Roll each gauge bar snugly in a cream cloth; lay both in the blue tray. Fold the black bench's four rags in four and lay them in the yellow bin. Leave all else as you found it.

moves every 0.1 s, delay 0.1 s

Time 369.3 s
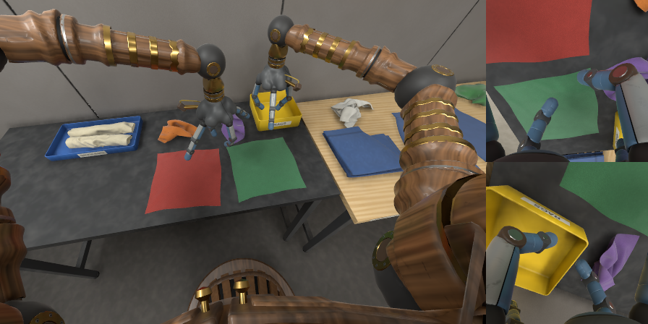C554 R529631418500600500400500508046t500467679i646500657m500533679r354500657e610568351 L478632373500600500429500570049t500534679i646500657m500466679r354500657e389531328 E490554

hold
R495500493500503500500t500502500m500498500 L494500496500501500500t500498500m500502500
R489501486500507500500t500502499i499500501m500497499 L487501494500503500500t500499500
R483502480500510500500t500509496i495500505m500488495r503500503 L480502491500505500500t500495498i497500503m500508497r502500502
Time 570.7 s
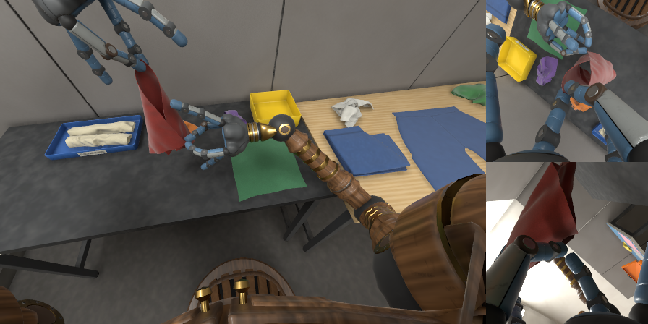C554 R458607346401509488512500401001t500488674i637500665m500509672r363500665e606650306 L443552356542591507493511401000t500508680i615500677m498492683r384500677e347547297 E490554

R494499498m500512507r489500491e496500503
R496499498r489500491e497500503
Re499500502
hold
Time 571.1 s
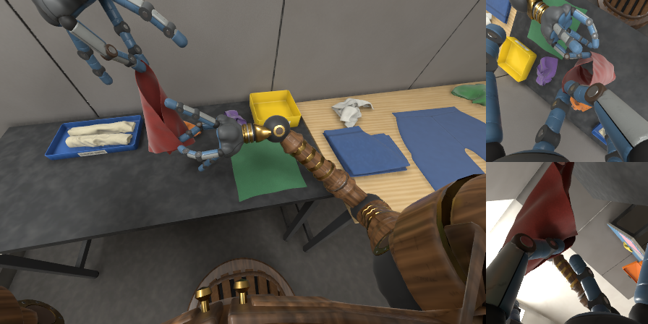C554 R455608345401509488512500401019t500481678i644500659m500519679r355500659e605650308 L443552356542591507493511401000t500508680i615500677m498492683r384500677e347547297 E490554

Ri501500499
hold
hold
R500500498
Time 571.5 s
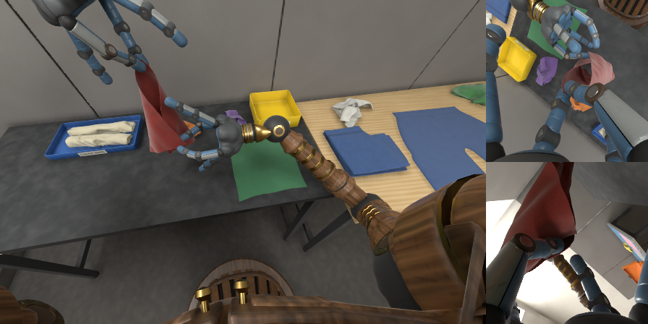C554 R455608345401509488512500401020t500480678i646500658m500520679r354500657e605650308 L443552356542591507493511401000t500508680i615500677m498492683r384500677e347547297 E490554

hold
R501499499
hold
hold
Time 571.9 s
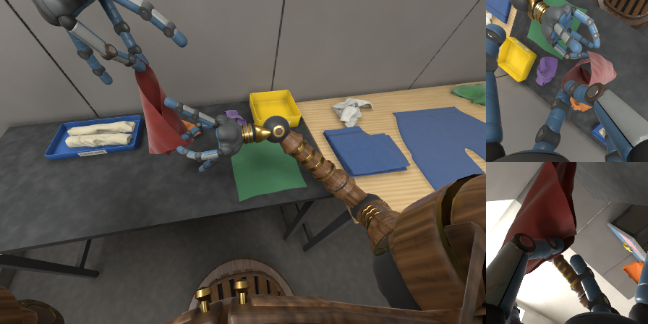C554 R455608345401509488512500401020t500480678i646500657m500520679r354500657e605650308 L443552356542591507493511401000t500508680i615500677m498492683r384500677e347547297 E490554

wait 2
Rt500503501m500496500
Rt500504500m500495500
Rt500505500m500494500
Rt500505500m500494500
Rt500505500m500494499
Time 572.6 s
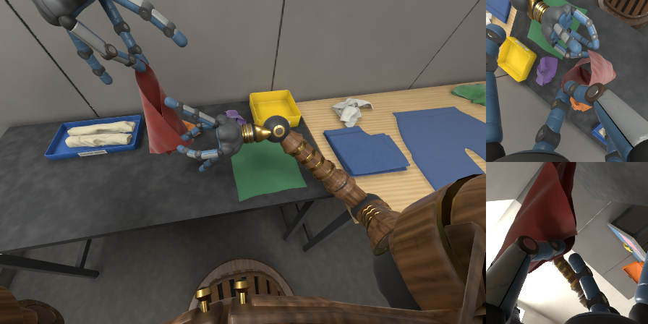C554 R455608345401509488512500401012t500484679i646500657m500516679r354500657e605650308 L443552356542591507493511401000t500508680i615500677m498492683r384500677e347547297 E490554

Rt500505500m500494499
Rt500505500m500494500
Rt500505500m500495500
Rt500506499m500493501
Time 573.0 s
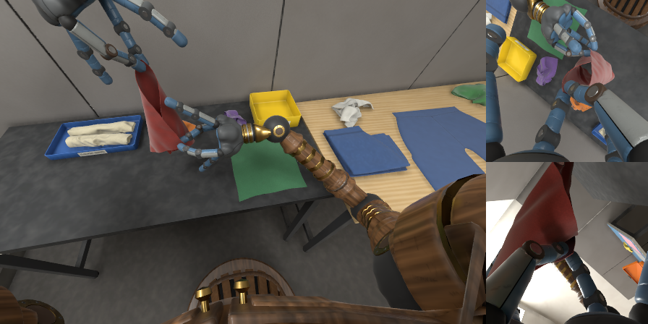C554 R455608345401509488512500401000t500490679i646500657m500510679r354500657e605650308 L443552356542591507493511401000t500508680i615500677m498492683r384500677e347547297 E490554

Rt500508500m500492500
Rt500508499m500492498
Rt500510494i497500503m500484493r502500502
Rt500515490i493500506m500476487r506500505
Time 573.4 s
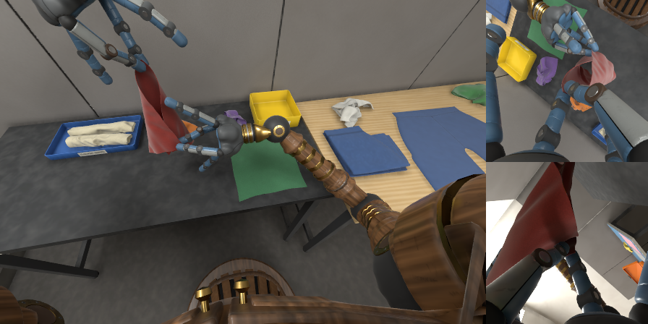C554 R455608345401509488512500401000t500492682i646500657m500510684r354500657e605650308 L443552356542591507493511401000t500508680i615500677m498492683r384500677e347547297 E490554

Rt500517488i493500506m500472484r508500507
Ri492500506r508500506
Ri492500506r508500506
Ri492500506m499474485r508500506
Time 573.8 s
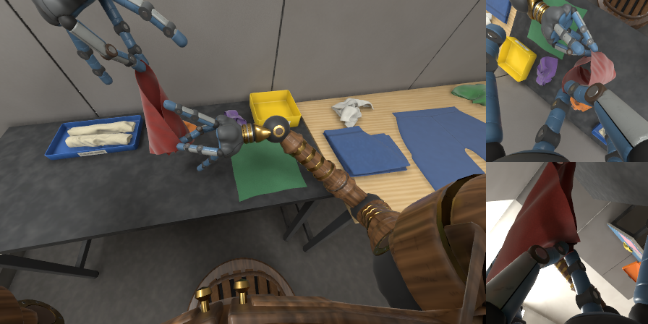C554 R455608345401509488512500401000t500491681i639500664m501507683r361500664e605650308 L443552356542591507493511401000t500508680i615500677m498492683r384500677e347547297 E490554

Ri492500505r508500505 L501499498
Ri492500505r508500505
Ri492500505r507500504
Ri492500505r508500504
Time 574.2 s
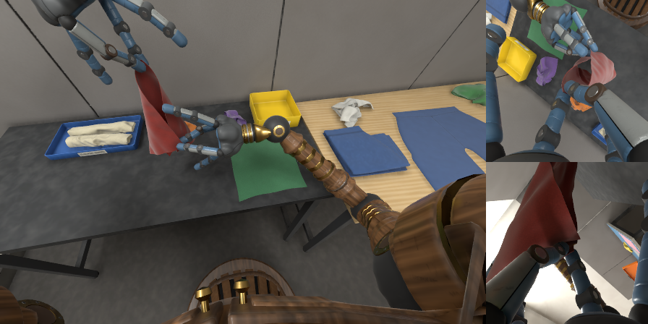C554 R455608345401509488512500401000t500491681i627500671m502507683r372500671e605650308 L443552356542591507493511401000t500508680i615500677m498492683r384500677e347547297 E490554

Rr507500504
Ri497500501r506500503
Ri499500500r505500502
Ri499500500
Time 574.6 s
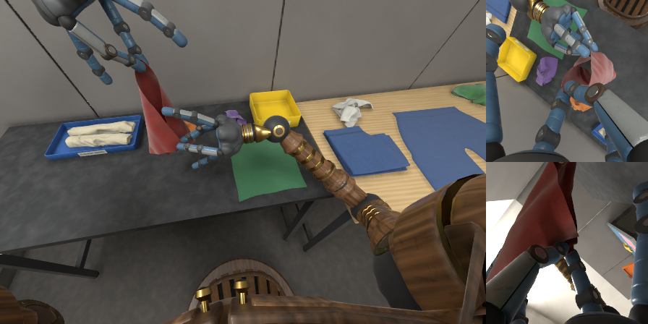C554 R455608345401509488512500401000t500491681i621500675m502507683r380500675e605650308 L443552356542591507493511401000t500508680i615500677m498492683r384500677e347547297 E490554

Ri497500501r503500501
Ri496500502
Ri496500501
hold
R502499499 L500499499500499500500
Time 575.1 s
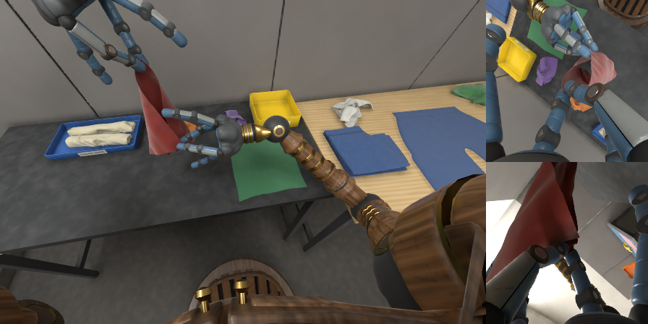C554 R455608345401509488512500401000t500491681i616500677m502507683r384500677e605650308 L443552356542591507493511401000t500508680i615500677m498492683r384500677e347547297 E490554

R504498500500500498500 L500499499498496500500
R506497501500500496500 L500500498496492500500
R508496502501500494500 L499500498495488499500
R510495502501501493500 L498500499494486499500
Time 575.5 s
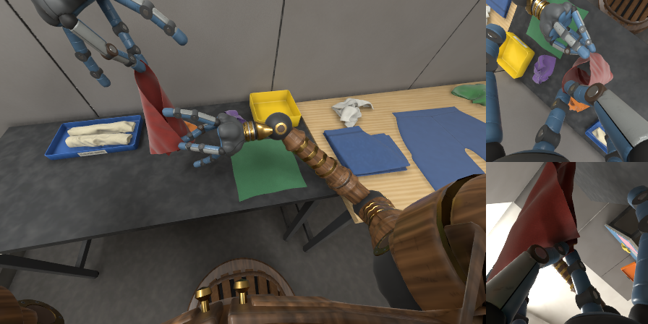C554 R457607346402513488512500401000t500491681i615500677m502507683r384500677e606648310 L442552356541591507502507400000t500508680i615500677m498492683r384500677e347546296 E490554

R511494502501501493500 L498500499493485499500
R511494503501500492500 L498500499493484499500
R511494503501500492500 L497500499493484499500
R511495503501500492500 L497500498493484498500
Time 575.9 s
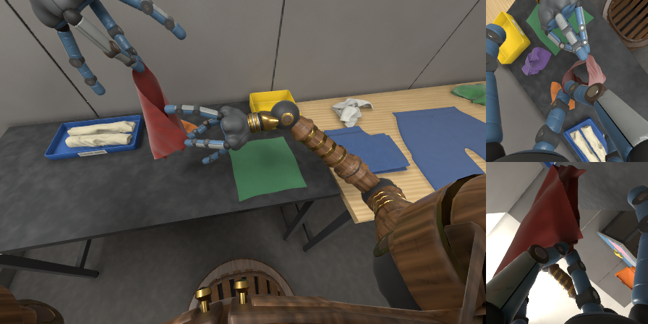C554 R461605347404525490511500401000t500491681i615500677m502507683r384500677e612640316 L441552356541591507526496403000t500508680i615500677m498492683r384500677e345543293 E490554

R511494504501500493500e511475516 L498500498493484498500
R510494504501500492500 L498500498493484499500
R509494504501500492500 L497500499493484499500
R508494505501500492500 L498501499493485499500
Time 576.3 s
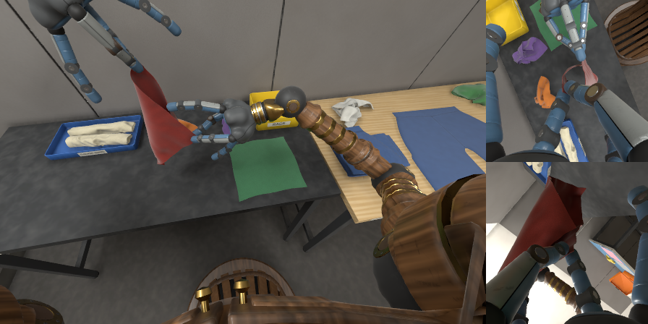C554 R467603350408538490510500401000t500491681i615500677m502507683r384500677e618626325 L439553356541591507551483416000t500508680i615500677m498492683r384500677e343538288 E490554

R507495505501500492500 L498501499493485498500
R506494505501501492500 L497500499493484498500e498490491
R505494505501501493500 L497500498493484499500
R504495505501500493500 L497501498493484499500
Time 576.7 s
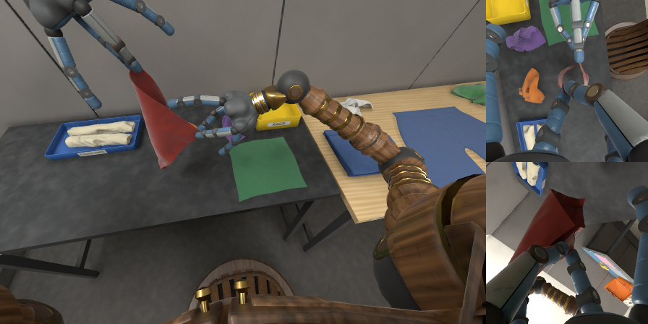C554 R469602352413549492509500400000t500491681i615500677m502507683r384500677e620615332 L438554356542591507569473433000t500508680i615500677m498493683r384500677e342534284 E490554

R504495506501500492500 L495502499493484499500
R503495507501501492500 L493503500493484499500
R502494507501501492500 L492504500493484498500
R502494507501500492500 L492505499493484498500
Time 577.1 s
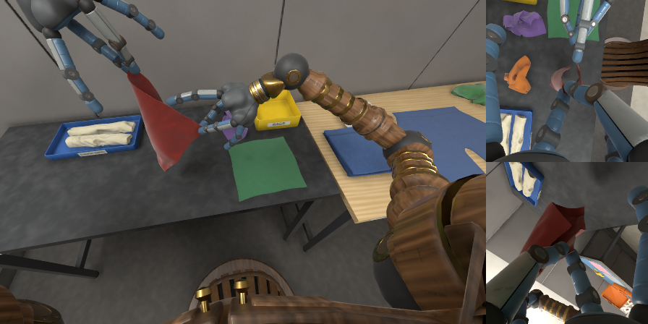C554 R471600355419558493508500400000t500491681i615500677m502507683r384500677e619606337 L436555356541591507581466453000t500508680i615500677m498493683r384500677e342531281 E490554

R502494507501500492500 L492505499493484499500
R503495507501501492500 L492505500493484499500
R503494507501501492500e494471513 L492505500493484499500
R502494507501500492500t500518490e492472513 L492505500493485499500
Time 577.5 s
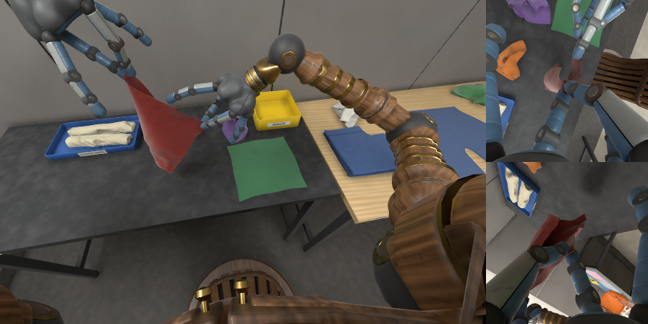C554 R472598359427569494507500400000t500491681i615500677m502507683r384500677e617591344 L431558356542591507590460482000t500508680i615500677m498493683r384500677e340528275 E490554

R502495507501500492500e493475511 L492505500493485499500
R501495507501501493500 L492506500493484499500
R501494507500501493500 L493505500493484499500
R500494507500500492500 L493505500493484499500e501491493
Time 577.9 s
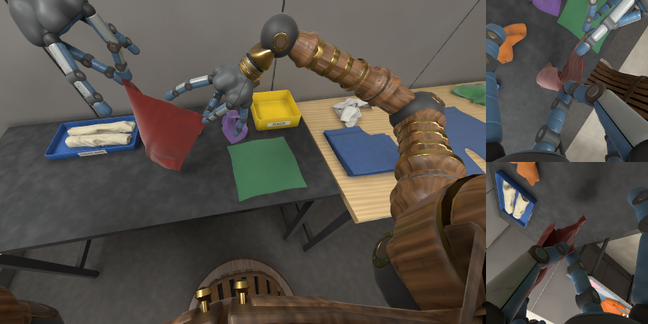C554 R473596363435576495507500400000t500491681i615500677m502508683r384500677e614582348 L428560357541591507591458505000t500508680i615500677m498493683r384500677e340526272 E490554

R500494507501500492500 L493506500493484499500e500496496
R500494506501501492500 L493506500493484499500e498507502
R500495505501501492500 L493506501493484498500e497510503
R499495505501500492500 L494506502494484499500
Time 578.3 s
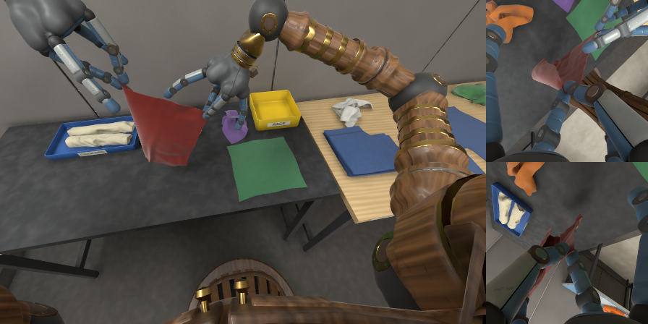C554 R473594366445583496506499400000t500491681i615500677m502508683r384500677e609572352 L425563358541591507585459532000t500508680i615500677m498493683r384500677e339525269 E490554

R499495504501500492500 L494507502494484502500e502496500
R500495504501501492500 L494507501495484504500e502500504
R500495504501501492500 L494508502496484505500e502499505
R499495505501500492500 L495509503496484505500e503496505
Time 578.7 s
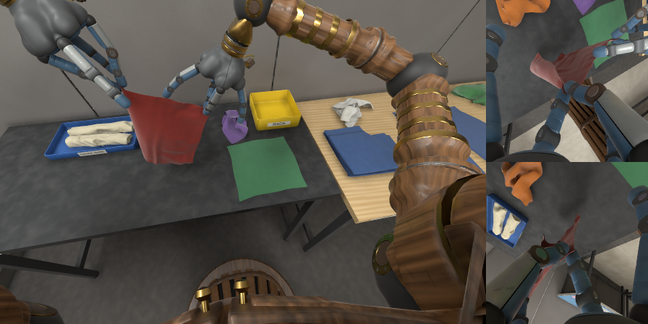C554 R473592369455589497505500400000t500491681i615500677m502508683r384500677e603562355 L421567359537593509575465556000t500508680i615500677m498493683r384500677e339525268 E490554

R498495504500500492500 L495509503496484505500e504499509
R498495505500500492500 L495509504496484506500e503504512
R498495505501500492500 L496509504496484506500e503506515
R498495504501501492500 L497509504495484506500e505502515
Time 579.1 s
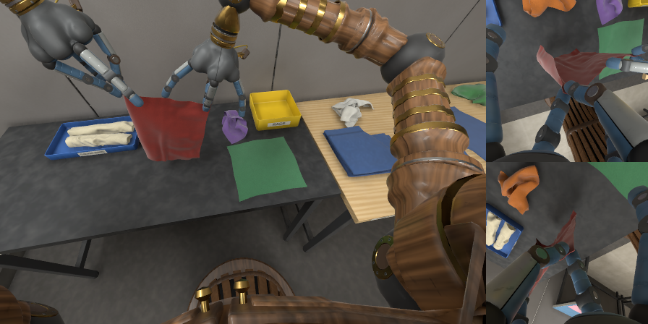C554 R472591371467594497505499400000t500491681i615500677m502508683r384500677e596554358 L418572361527596510561475575000t500508680i615500677m498493683r384500677e340525270 E490554

R498495504501501492500 L496509504496484505500e506498512
R499495504501500492500 L496510504496484505500e505501513
R498494503501500492500 L496510504496484506500e506501515
R498495504501501492500 L496510505496484506500e509495515
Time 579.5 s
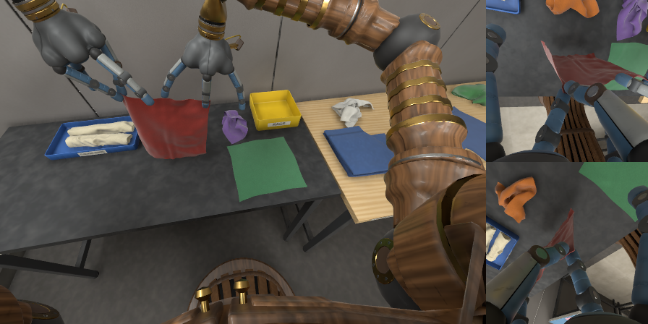C554 R471589374480598499505499400000t500491681i615500677m502508683r384500677e585544359 L415577364516598509538486591000t500508680i615500677m498493683r384500677e342525276 E490554

R498495505501501493500 L496509504495483506500e509494514
R498495504501500493500 L496509504496483505500e507503517
R499495504501500492500 L496509505496484505500e507505518
R498495504501501492500 L496509504496486505500e509499516
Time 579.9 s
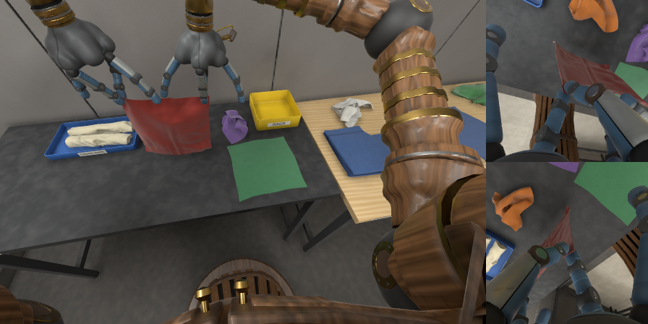C554 R470587376490599499504500400000t500491681i615500677m502508683r384500677e579539360 L412581366507600505517494598000t500508680i615500677m498493683r384500677e344524279 E490554

R498496503500501494500 L498507503497488505500
R500496502500500496500 L499505502498490504500
R501497501501500497500 L500503501498493502500
R501499500501500498500 L500502500499496501500
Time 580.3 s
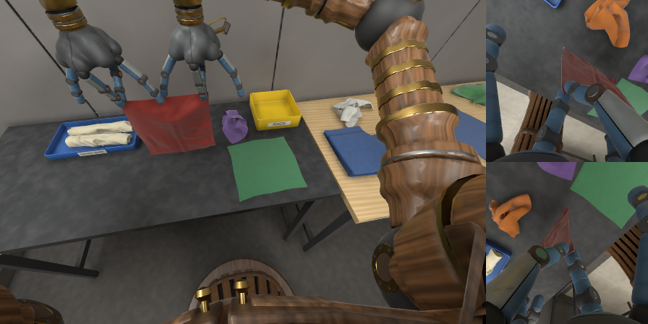C554 R470586377498600499503499400000t500491681i615500677m502508683r384500677e572535360 L411585368501600501500499600000t500508680i615500677m498493682r384500677e347522283 E490554

L500500500500499501500
R501499499 L501499499
hold
R502499499500500500500
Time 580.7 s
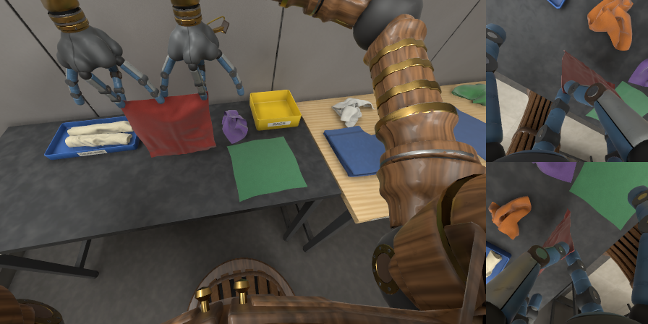C554 R469586378500600500503500400000t500491681i615500677m502508683r384500677e571534360 L410585368500600500498500600000t500508680i615500677m498493682r384500677e348522284 E490554

hold
hold
L502499499
R502499498
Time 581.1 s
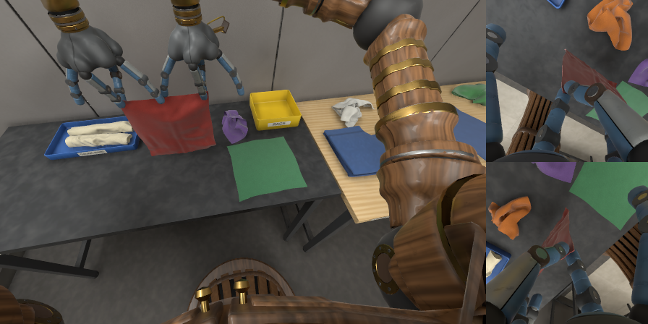C554 R469586378500600500503500400000t500491681i615500677m502508683r384500677e571534360 L410585368500600500498500600000t500508680i615500677m498493682r384500677e348522284 E490554

hold
R502499499
hold
hold
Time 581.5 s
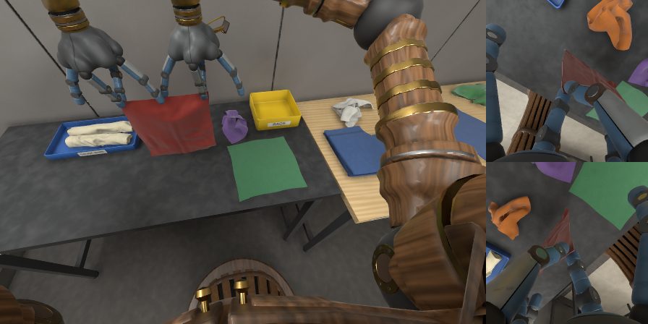C554 R470586378500600500503500400000t500491681i615500677m502508683r384500677e571534360 L411585368500600500498500600000t500508680i615500677m498493682r384500677e348522284 E490554

hold
hold
R501503500 L501503500
R501508501 L501508501
R502513502e500507502 L501513502
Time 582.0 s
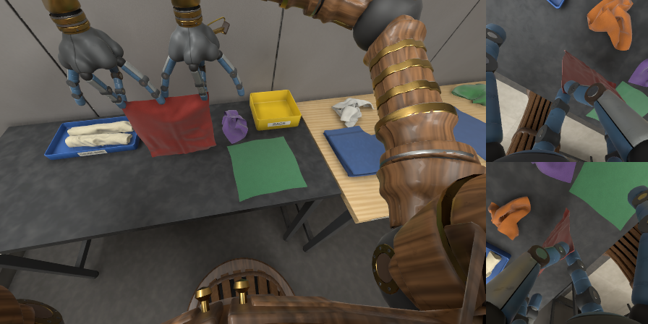C554 R470587378500600500503500400000t500491681i615500677m502508683r384500677e571536360 L410587368500600500498500600000t500508680i615500677m498493682r384500677e348523285 E490554

R502516502e500507502 L500516501
R503518499 L501518498
R503519494 L501518494
R503517489 L502517489
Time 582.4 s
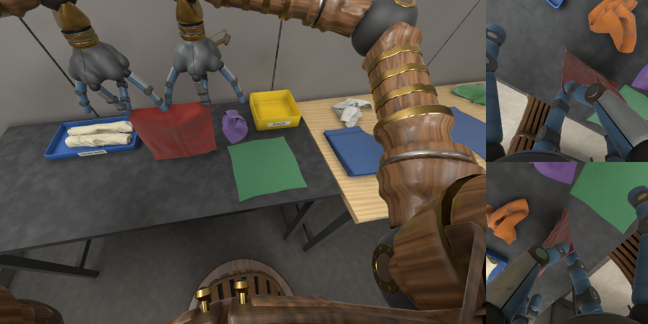C554 R470595378500600500503500400000t500491681i615500677m502508683r384500677e572538361 L410594368500600500498500600000t500508680i615500677m498493682r384500677e347526285 E490554

R504515486 L504515485
R505515483e504507501 L504514484
R504514483e504507501 L503514483
R504514483e503507501 L504514483
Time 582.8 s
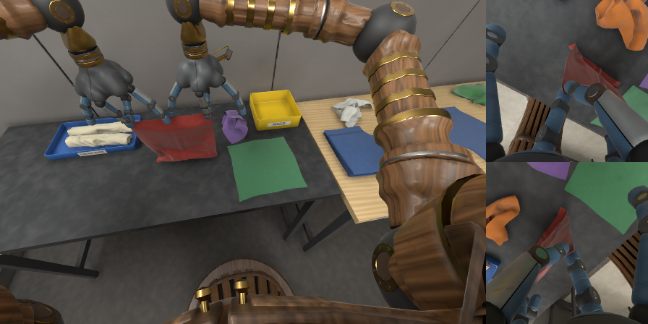C554 R471602372500600500503500400000t500491681i615500677m502508683r384500677e574542361 L411602362500600500498500600000t500508680i615500677m498493682r384500677e344528283 E490554

R504514483 L504514483
R504513483 L504513483
R505513483 L504513483
R505513483 L504513483
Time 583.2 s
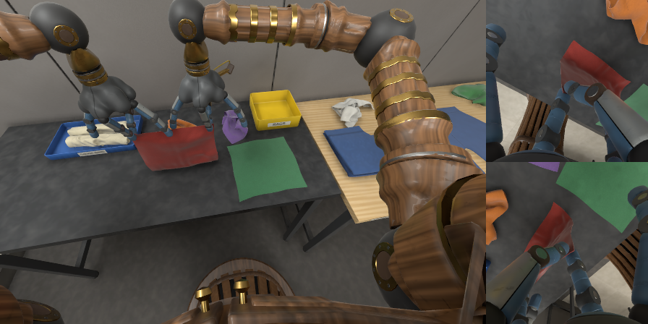C554 R472609365500600500503500400000t500491681i615500677m502508683r384500677e576545361 L412608355500600500498500600000t500508680i615500677m498493682r384500677e342531279 E490554

R504513483 L504513482
R504513482e501506501 L504513482
R504513482e501504500 L504513483
R504513483 L504512482
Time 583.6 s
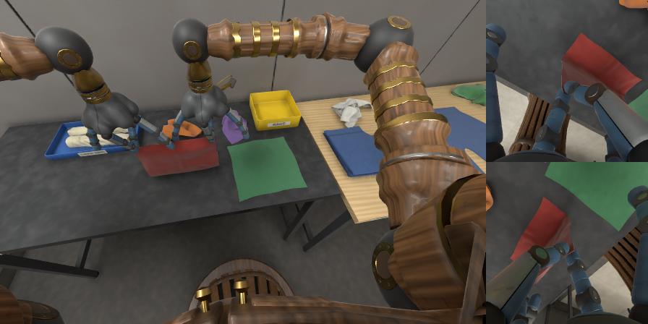C554 R474615358500600500503500400000t500491681i615500677m502508683r384500677e578548362 L413615348500600500498500600000t500508680i615500677m498493682r384500677e339533276 E490554

R504513483 L504512482
R504513483 L504513483
R505513482 L504514483
R504513483 L504513483499500500500
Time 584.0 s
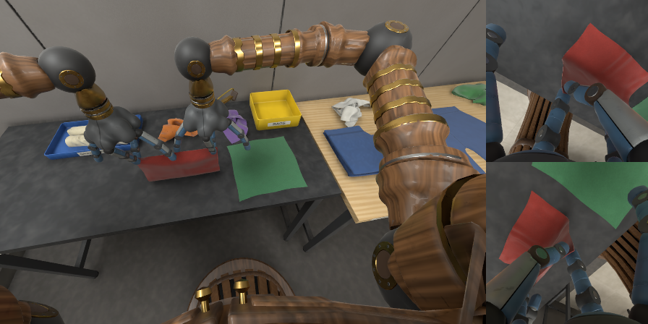C554 R475621350500600500503500400000t500491681i615500677m502508683r384500677e578550362 L415621340500600500498500600000t500508680i615500677m498493682r384500677e337535273 E490554

R504513483 L504512483
R504514482e499505501 L504513482
R504513483 L504513482
R504513483 L504513482
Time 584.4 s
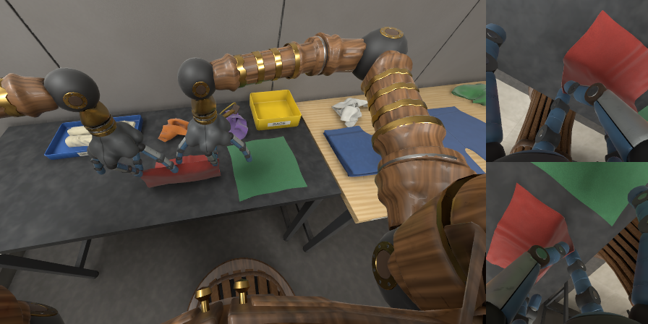C554 R476627343500600500503500400000t500491681i615500677m502508683r384500677e578553362 L416627333500600500498500600000t500508680i615500677m498493682r384500677e336537270 E490554

R505513482 L504513482
R504513482 L504513483
R504513483 L504512484
R504511486 L503511485e496511497
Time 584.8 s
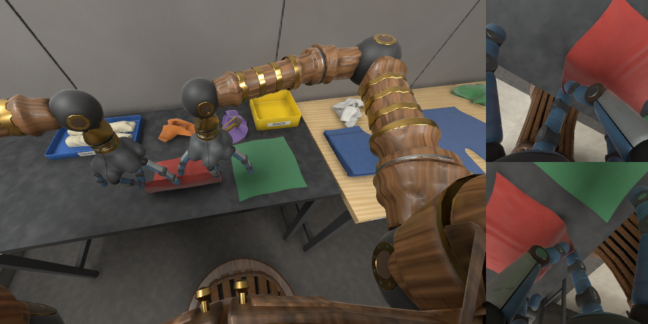C554 R478634335500600500503500400000t500491681i615500677m502508683r384500677e577557363 L417634325500600500498500600000t500508680i615500677m498493682r384500677e334541268 E490554

R503509488 L503509488
R502506490 L503506490
R503504493 L502504494
hold
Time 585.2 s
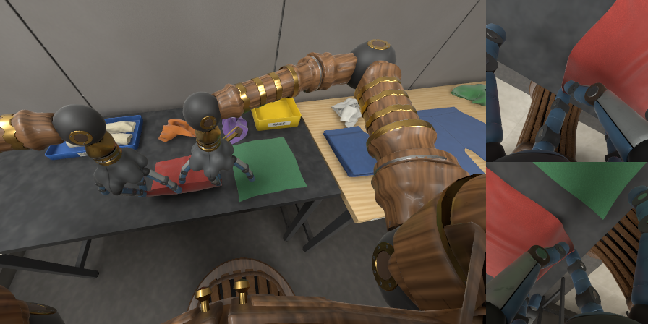C554 R478637331500600500503500400000t500491681i615500677m502508683r384500677e577559363 L418638321500600500498500600000t500508680i615500677m498493682r384500677e333544267 E490554

L501499498
hold
L501499499
hold
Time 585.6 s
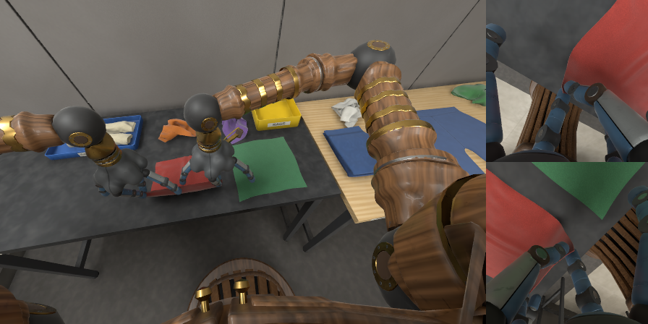C554 R478638331500600500503500400000t500491681i615500677m502508683r384500677e577560363 L418638320500600500498500600000t500508680i615500677m498493682r384500677e333544266 E490554

R501500499
hold
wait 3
R500497502499500500500 L501498502
R500495506498500500500 L500496506499500500500
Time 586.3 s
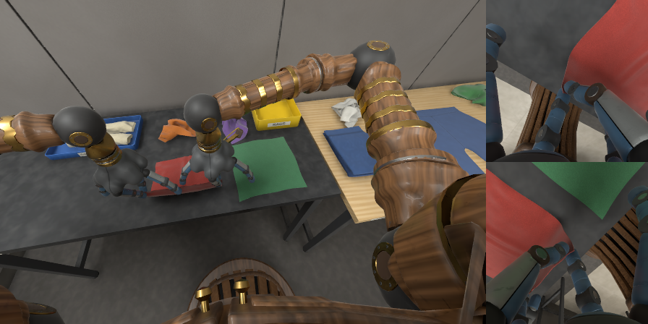C554 R478638331500600500503500400000t500491681i615500677m502508683r384500677e577560363 L418638321500600499498501600000t500508680i615500677m498493682r384500677e333544267 E490554

R499494510498500499500e502497500 L499493510497500499500
R499493513497500499500e503497500 L499492513496499499500
R498492514496500500500e502499499 L498491514496499500500
R498491515495500500500 L499491515496500500500
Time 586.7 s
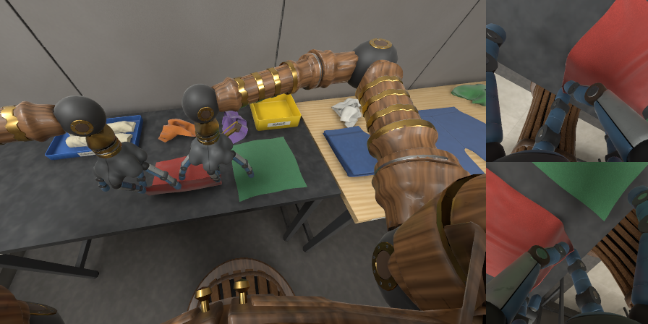C554 R478636335501600496503496400000t500491681i615500677m502508683r384500677e578559363 L417636325501600496498504600000t500508680i615500677m498493682r384500677e334543269 E490554

R498491516496500499500 L499492516496500499500
R497492517496500499500 L498492517495500499500
R497496517495500499500 L497496517495500499500
R498499517495500499500 L498498518495500500500
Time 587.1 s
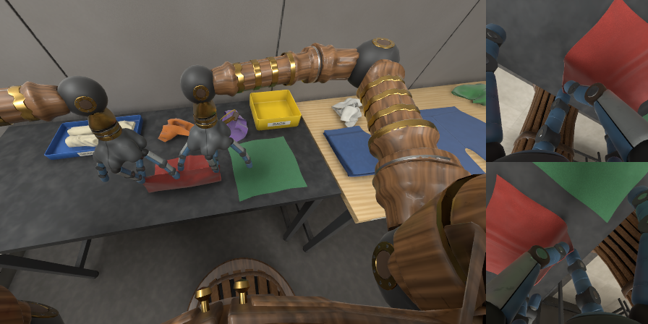C554 R476631343502599488503488401000t500491681i615500677m502508683r384500677e578559363 L416631333502599488498512599000t500508680i615500677m498493682r384500677e337542276 E490554

R498501518495500499500 L499501518495500500500
R498503518495500499500e497506501 L498503517495500499500
R498505517495500500500e495507501 L497505517495500499500
R498506516495500499500e494511502 L498506516495500500500
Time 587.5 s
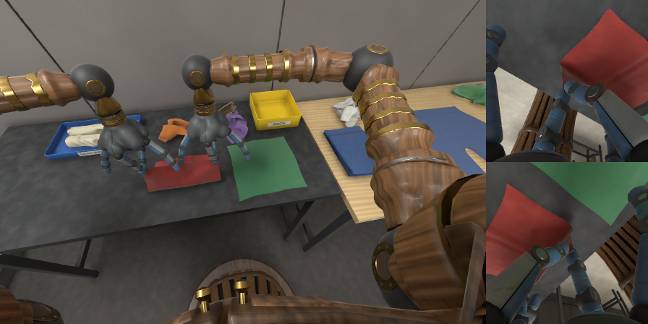C554 R475632350504598480503480402000t500491681i615500677m502508683r384500677e576561363 L415632340503598481498519598000t500508680i615500677m498493682r384500677e339544282 E490554

R498508516495501499500e492510502 L499507516495500500500
R498509515495501499500 L499508516495500499500
R498509515495500499500 L498508515495500499500
R498509515495500500500 L498509515495500500500
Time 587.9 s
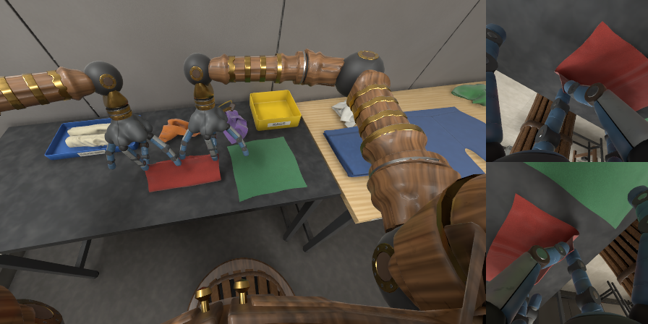C554 R473636357505596472502472404000t500491681i615500677m502508683r384500677e574566364 L414636347505596472498528596000t500508680i615500677m498493682r384500677e342548290 E490554

R499510514495500500500 L499511514495500500500
R499511514496500499500 L499511513495500500500
R498512513496500499500 L498511513496500500500
R498512512496500499500e486507501 L498513513496500499500
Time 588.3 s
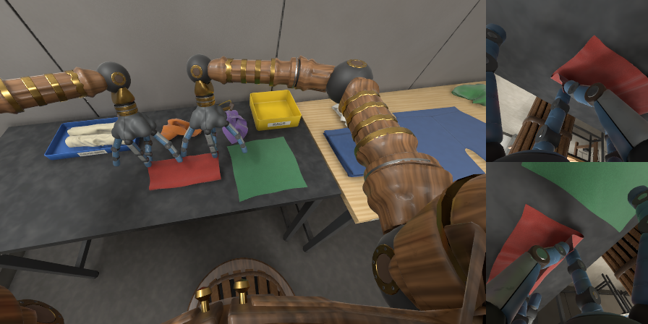C554 R472641364506593464502464407000t500491681i615500677m502508683r384500677e570571364 L412641353506593464498536593000t500508680i615500677m498493682r384500677e347553297 E490554

R499514511496500499500 L499513511496500499500
R499514511496500499500 L500513511496500500500
R499514511496500500500 L499514511495500500500
R500513511496500500500 L499513510495500500500
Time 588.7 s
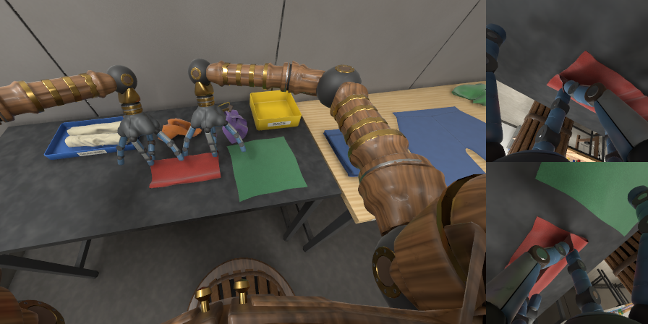C554 R471646369508590457501457410000t500491681i615500677m502508683r384500677e565575364 L412646359507590458499543590000t500508680i615500677m498493682r384500677e351558303 E490554

R500512509497500499500 L500511509497500500500
R499509507497500499500 L500509507498500500500
R500506504 L500507504498500500500
R500504502499500500500 L500504503
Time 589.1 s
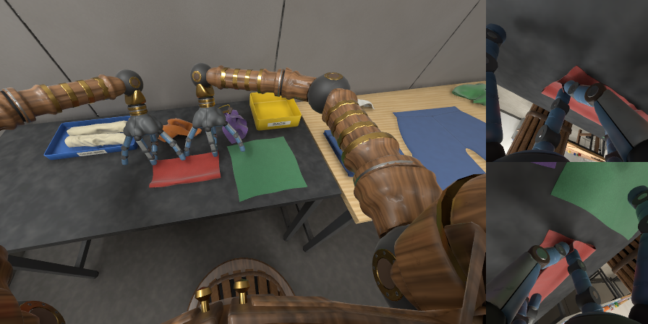C554 R471652373509587451501451413000t500491681i615500677m502508683r384500677e560579364 L411652363508587452499548588000t500508680i615500677m498493682r384500677e355563309 E490554

R501502501 L501501501
L501499500500500500500
hold
hold
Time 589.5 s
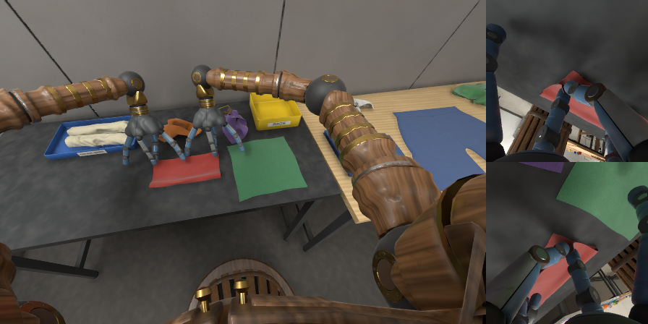C554 R471653374509586450501450413000t500491681i615500677m502508683r384500677e558581364 L411653364508587451499550587000t500508680i615500677m498493682r384500677e357564310 E490554

R501499501 L501499501
R500499504 L501499503
R500499505 L500499504
R500499504e493497500 L500498504
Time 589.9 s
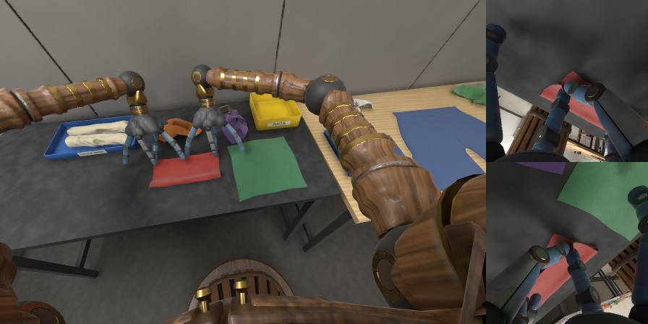C554 R470653375509586450501450413000t500491681i615500677m502508683r384500677e558581364 L411653365508587451499550587000t500508680i615500677m498493682r384500677e357564310 E490554

L501498502
hold
hold
hold
